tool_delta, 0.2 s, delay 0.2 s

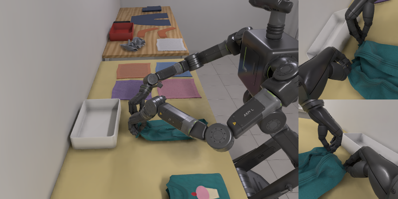R -81 779 1065, 1 88 -47, -78 -29 -56, 0, tips 14 48 123, 22 54 127, 5 47 124, -13 47 122, -27 49 109. L -71 782 956, 0 100 0, 85 0 -53, 0, tips 15 -48 120, 19 -60 126, 4 -53 124, -12 -49 122, -28 -52 109. Base. Camera 823, -1 53 85, 100 3 0

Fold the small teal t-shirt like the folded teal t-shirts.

R507504495506484501501t505532481i497475489m499492495r500500500l500500500 L492505490504498500500t504476486i501525490m501509496r500500500l500501500 B500500500
